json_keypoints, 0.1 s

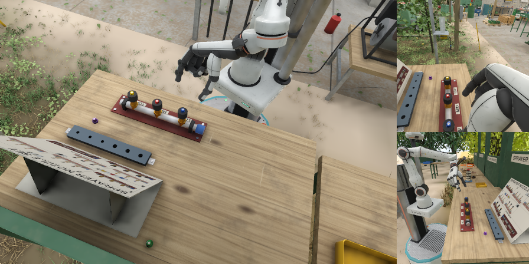R 506 6 206, 50 -4 -87, -8 -100 0, 60, tips 21 11 177, 22 122 178, 9 62 105, -14 57 94, -30 55 84. Camera 946 340 767, -47 -29 -83, -64 76 9
{"arm": {"points": [446.4, 10.6, 309.6, 509.6, 45.3, 205.7, 503.0, -34.3, 205.7], "thumb": [21.5, 10.7, 176.6], "index": [21.5, 121.6, 178.5], "middle": [9.2, 62.0, 104.9], "ring": [-14.3, 57.1, 93.6], "little": [-30.3, 55.4, 84.2]}}

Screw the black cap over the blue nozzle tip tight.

{"done": true}
